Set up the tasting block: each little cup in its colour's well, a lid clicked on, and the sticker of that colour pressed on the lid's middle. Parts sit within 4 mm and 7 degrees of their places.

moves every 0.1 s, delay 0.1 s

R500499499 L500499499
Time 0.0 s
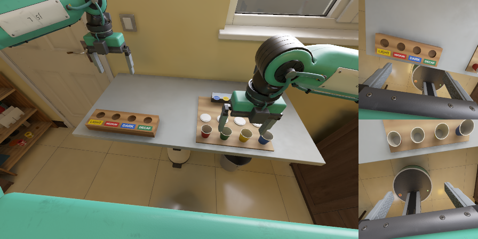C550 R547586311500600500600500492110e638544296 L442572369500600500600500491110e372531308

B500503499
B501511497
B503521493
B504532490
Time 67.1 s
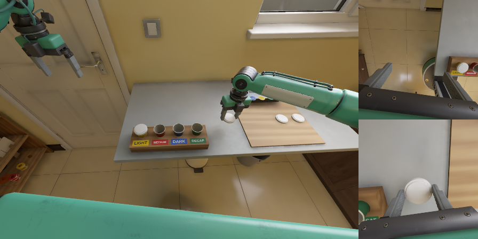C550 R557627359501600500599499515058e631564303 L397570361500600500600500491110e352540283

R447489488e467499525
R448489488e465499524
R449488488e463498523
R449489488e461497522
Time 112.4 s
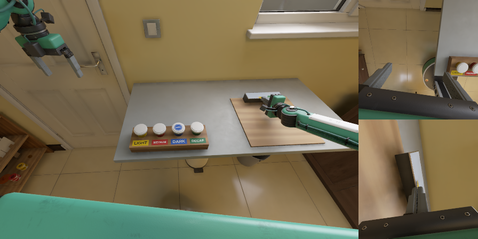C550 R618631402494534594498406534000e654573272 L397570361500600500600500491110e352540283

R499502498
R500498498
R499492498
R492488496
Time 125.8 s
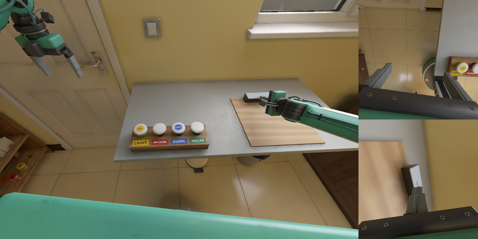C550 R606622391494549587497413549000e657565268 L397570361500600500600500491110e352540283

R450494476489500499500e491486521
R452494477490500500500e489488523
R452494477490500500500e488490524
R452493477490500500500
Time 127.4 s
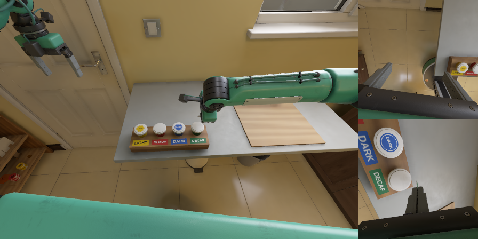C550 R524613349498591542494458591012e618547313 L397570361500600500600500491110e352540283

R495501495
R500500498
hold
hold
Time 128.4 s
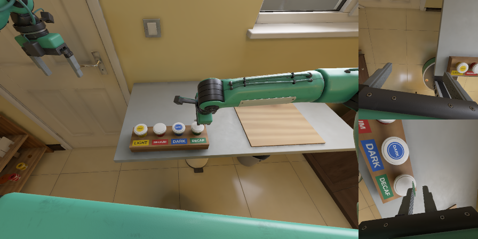C550 R522614348498591541495459591020e614548316 L397570361500600500600500491110e352540283

R501508497497500500500
R501506495494500500500
R501506493489500499500
R501506492486500499500
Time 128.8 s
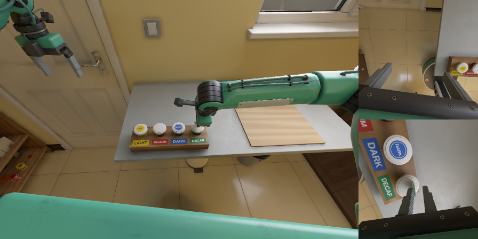C550 R522617347498594535495465594020e614550316 L397570361500600500600500491110e352540283

R500506492486500500500e497502502
R500506493487500500500
R501504495490500500500
R501502496494500500500
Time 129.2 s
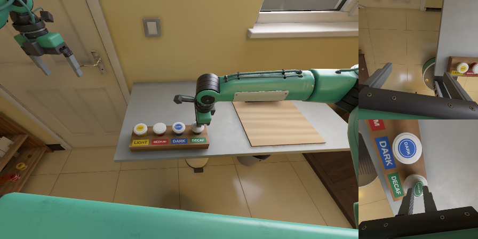C550 R522619344499599517494483598020e612550317 L397570361500600500600500491110e352540283

hold
hold
R501499499500500500500
hold
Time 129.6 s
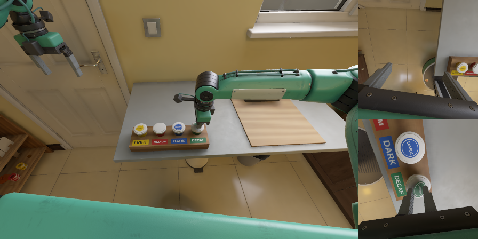C550 R522620344499599511494489599020e612551317 L397570361500600500600500491110e352540283

hold
R501501498498500500500
R501502497496500500500
R501504497493500500500
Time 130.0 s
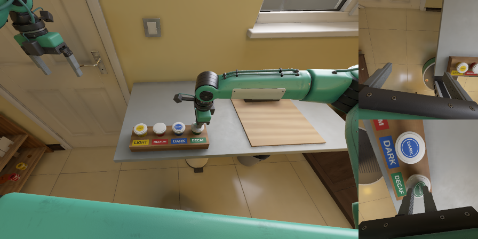C550 R522620343499600510494490599020e612551317 L397570361500600500600500491110e352540283

R501505497492500499500
R501507496493500499500
R501508496495500500500
R501509497
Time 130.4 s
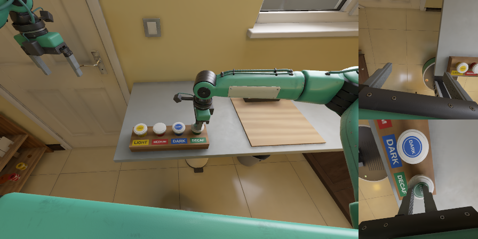C550 R522623342501600499494501600021e610553318 L397570361500600500600500491110e352540283

R501509498
R501510498
hold
hold
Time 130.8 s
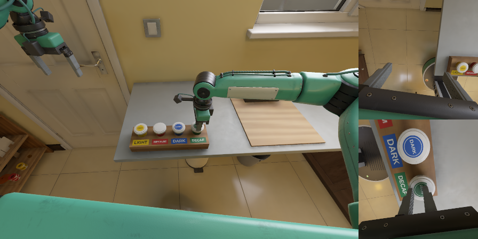C550 R522624343500600498494502600020e610555319 L397570362500600500600500491110e352540284

hold
R501503497
R503497498
R513492504503500500500
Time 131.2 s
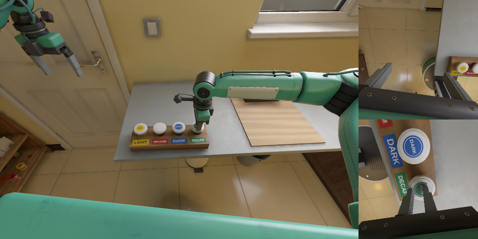C550 R522623343500600498494502600020e610554318 L397570362500600500600500491110e352540284

R526488510509500501500e522488487
R539492515512500501500
R547499519514500501500
R550504521514500500500
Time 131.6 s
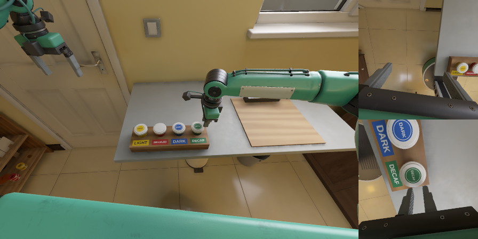C550 R535621348499599511494489599020e624552310 L397570361500600500600500491110e352540283

R550503521514500500500
R550503521514500500500
R549503521514500501500e531503468
R549503521514500501500
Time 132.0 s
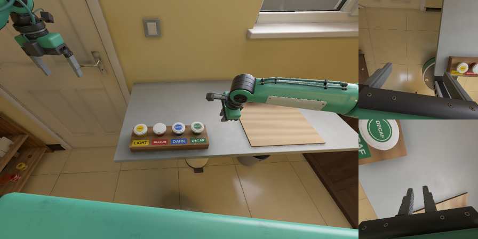C550 R553623357499596529494471595020e636554299 L397570361500600500600500491110e352540283

R551502521514500500500
R550503520514500500500
R549502520514500500500
R549502520514500500500
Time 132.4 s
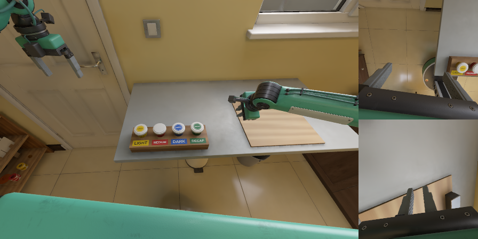C550 R574625367497587549495451587020e648557284 L397571361500600500600500491110e352540283

R549502520514500501500
R550501520514500501500e512505475
R549501519514500500500
R548501520514500501500
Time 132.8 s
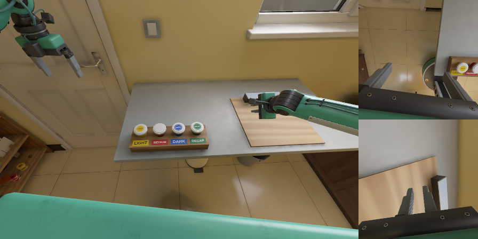C550 R596626377496575566495434575020e655560271 L397570361500600500600500491110e352540283

R548501519514500501500
R549501519514500500500
R549501519514500500500
R549501519515500501500
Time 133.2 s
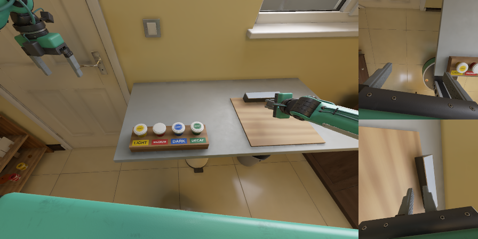C550 R617626386495560580496420560020e659563263 L397570361500600500600500491110e352540284

R548501519515500501500
R543501517514500501500
R536502515512500501500
R525505510508501500500
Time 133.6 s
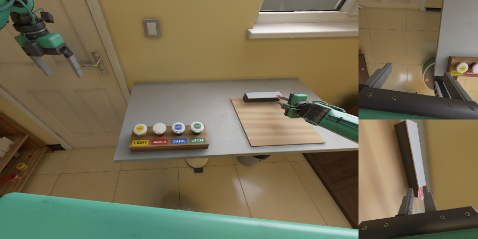C550 R637627395493541591497409541020e659572259 L397570361500600500600500491110e352540284

R513506506504501500500
R505503503
R500500501501500500500
hold
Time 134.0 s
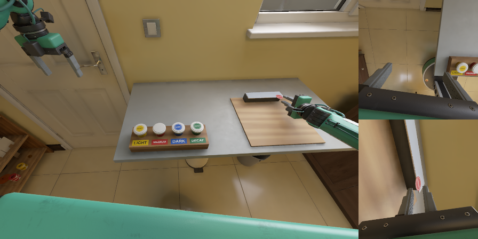C550 R645630399494535594498406534020e657580259 L397570361500600500600500491110e352540283

hold
hold
hold
R498499499
hold
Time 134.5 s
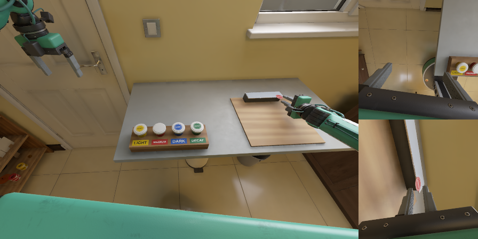C550 R644630399494534594498406534020e657580259 L397570361500600500600500491110e352540284

hold
hold
R499501503
R498503507500500500497
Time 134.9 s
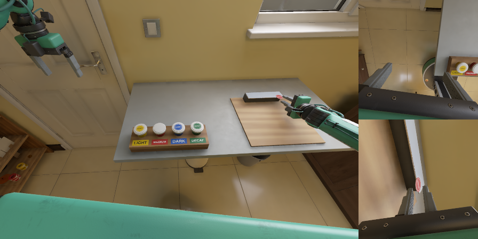C550 R644630399494534594498406534020e657580259 L397570361500600500600500491110e352540284

R498503509
R499502509
R498501506
R500500502
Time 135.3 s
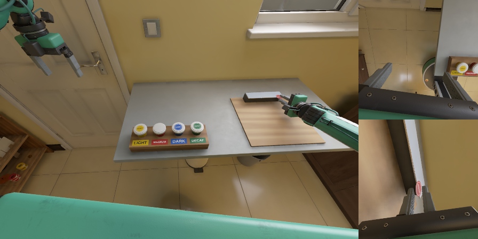C550 R643631403494534594498406534017e655582263 L397570361500600500600500491110e352540283

hold
hold
R499499499500500500483
hold
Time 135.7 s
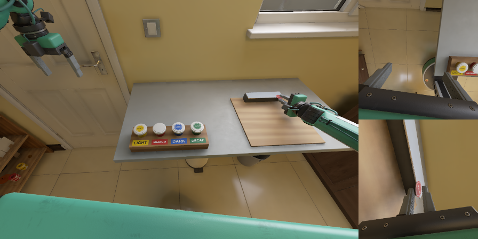C550 R643631404494534594498406534017e655582264 L397570361500600500600500491110e352540284

hold
hold
R500502499
R500498499
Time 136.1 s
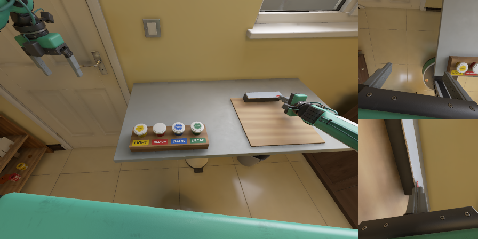C550 R644631404494533594498406533000e655582264 L397570362500600500600500491110e352540284

R498492498
R491488495
R481486492499500500500
R466487488497500500500
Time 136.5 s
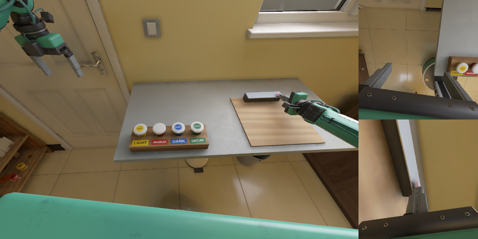C550 R641627403494534594498406534000e656579263 L397570361500600500600500491110e352540283

R455490485494500500500
R450492484492500500500
R448494483491500499500
R448495482491500499500
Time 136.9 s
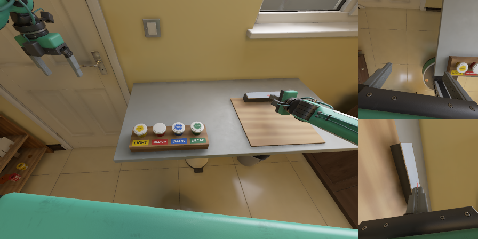C550 R618623395494545589497411545000e657571264 L397570361500600500600500491110e352540284

R448495482492500500500e495492515
R448495482493500500500e494494517
R447495482493500500500
R448496483493500500500
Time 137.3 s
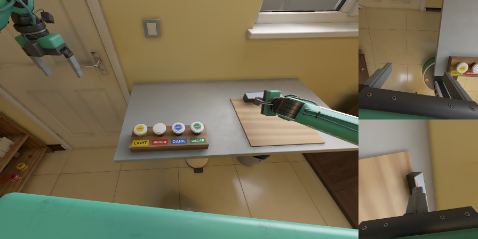C550 R598622388495554584497416554000e656569268 L397570361500600500600500491110e352540284

R448495483493500500500
R448495482493500500500
R447495482493500500500e483497531
R447495482493500500500
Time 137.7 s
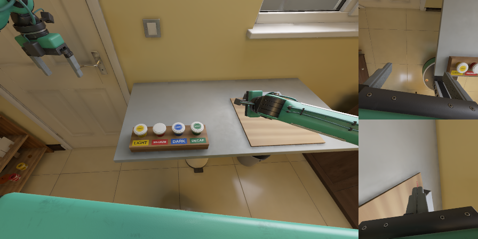C550 R576620380495562578496422562000e651570278 L397570361500600500600500491110e352540284

R448495482493500500500
R448495481492500500500
R448495481492500500500
R447495481493500500500
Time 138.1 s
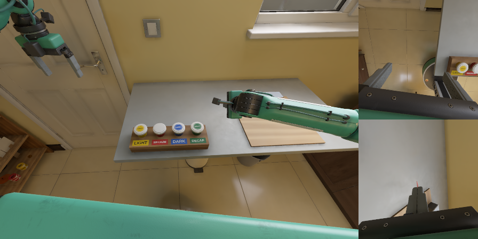C550 R550618371496572569496430572000e638570296 L397570361500600500600500491110e352540283

R448495481493499500500e462497536
R448494481493499500500
R448494482493500500500
R448495481493500500500
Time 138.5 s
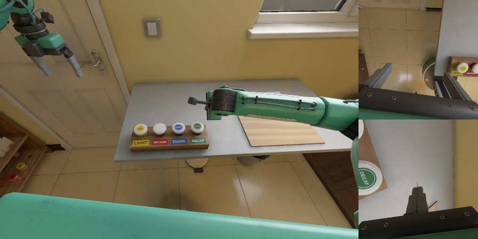C550 R527616363496579561495438579000e620569311 L397570361500600500600500491110e352540283

R449495481493500500500
R450495481492500500500e451497525
R448495480491500500500
R449495480491500500500
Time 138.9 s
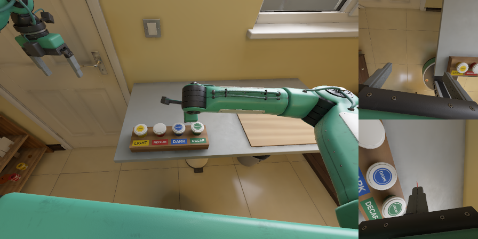C550 R507614356497585553495447585000e605569320 L397570361500600500600500491110e352540283

R449497480491500500500
R453498482493500500500
R458498484495500500520
R471500488
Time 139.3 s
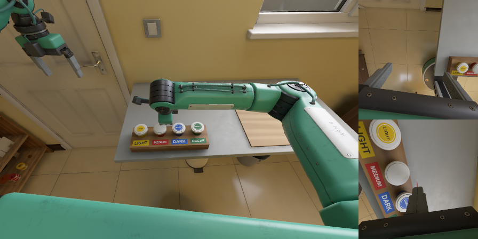C550 R486613348498591542494457590001e582569327 L397571361500600500600500491110e352540283

R484502493499500500500
R494501497
hold
R501499499
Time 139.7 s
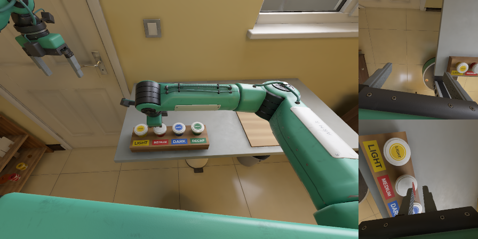C550 R479614345498591541495459591020e573570328 L398570361500600500600500491110e352540283

hold
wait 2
R502499499
R503499499
hold
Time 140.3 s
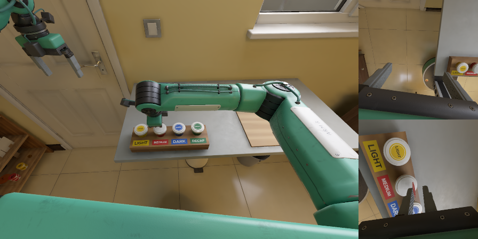C550 R479614345498591541495459591020e573570328 L398571361500600500600500491110e352540283

hold
hold
R501502499
R502504500
R502505500
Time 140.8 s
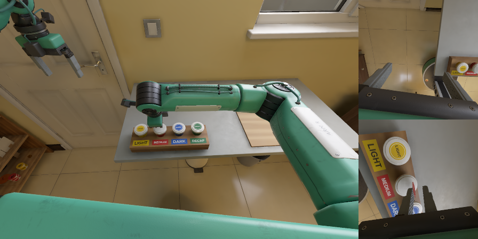C550 R479615345498591541495459591020e573571328 L398571361500600500600500491110e352540283

R501506498499500500500
R501505496495500500500
R501504494491500500500
R501505493488500500500e499503500
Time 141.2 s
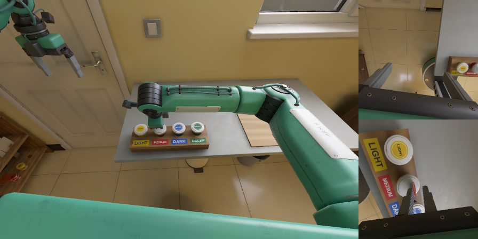C550 R479617345498593536494464593020e573572327 L398571361500600500600500491110e352540283

R501506492486500500500e499506499
R501505493487500499500e497507499
R501505494489500499500
R501503495492500500500
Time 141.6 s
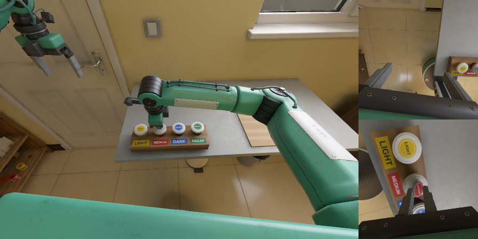C550 R480620342500599517494483598020e573574327 L398570361500600500600500491110e352540283

R501501497495500500500
hold
hold
hold
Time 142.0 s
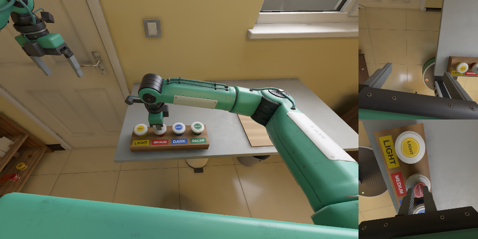C550 R480621341500599511494489599020e572576327 L398570361500600500600500491110e352540283

R501500498498500500500
R501502497496500500500
R500504497493500500500
R500505496492500500500
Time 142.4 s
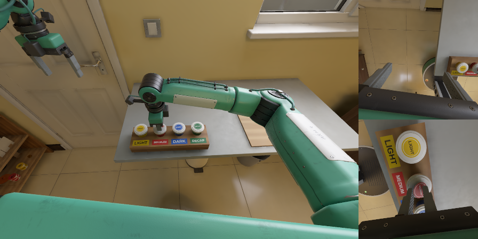C550 R480622341500600506494494600020e572576327 L398570361500600500600500491110e352540283

R501507496493500500500
R501508496495500500500
R501509497
R501511498
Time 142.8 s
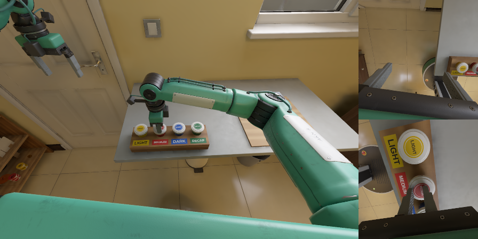C550 R479624340500600498494502600021e571579326 L398570361500600500600500491110e352540284

hold
R501511498
hold
hold
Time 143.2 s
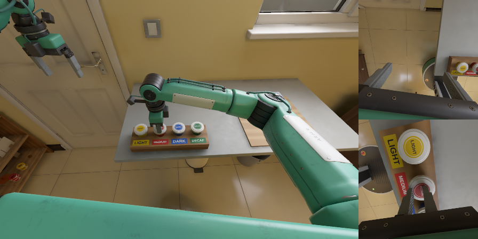C550 R479624340500600498494502600021e571579327 L397570362500600500600500491110e352540284

hold
R501505498
R501497497498500500530
R501483495
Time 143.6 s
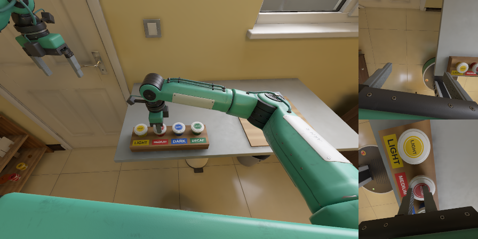C550 R479623340500600497494503600029e571579326 L397570362500600500600500491110e353540284

R501467492500500500540
R501458484500499500533e500471505
R502458476500500500535e504461505
R502463473e505457504
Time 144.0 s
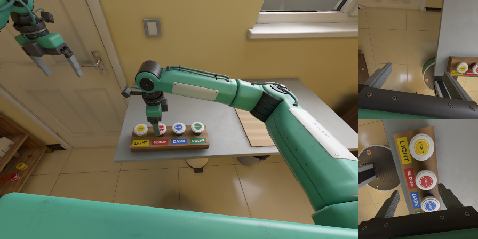C550 R480610335500600497494503600093e571572327 L398570361500600500600500491110e352540283

R502470473500500500507e503467502
R502479479e500481501 Le501501502
R501488487
R501495494
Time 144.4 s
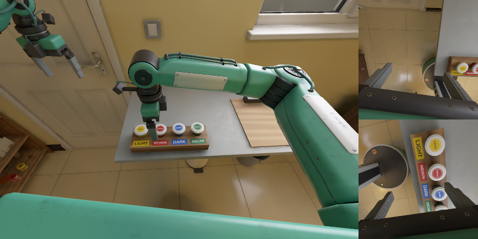C550 R480599326501600498494502600110e572558329 L398571361500600500600500491110e352540284

hold
hold
hold
hold
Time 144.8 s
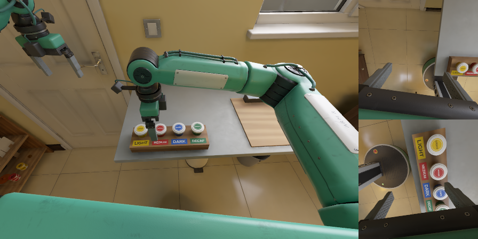C550 R480598325501600497494503600110e572557329 L398571361500600500600500491110e352540283

hold
hold
hold
hold
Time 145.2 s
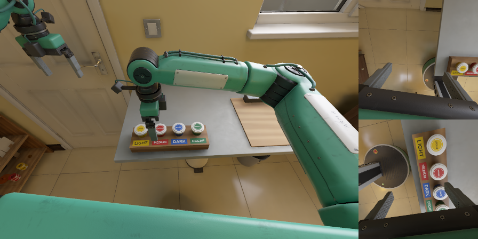C550 R480598325501600497494503600110e572557329 L398571361500600500600500491110e352540283

hold
hold
hold
hold
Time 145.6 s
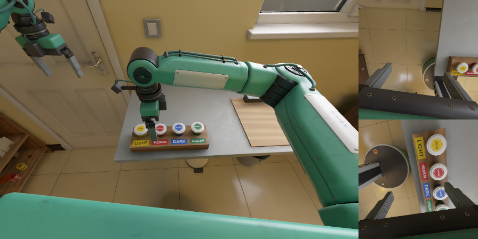C550 R480598325501600497494503600110e572557329 L398571361500600500600500491110e352540283

done
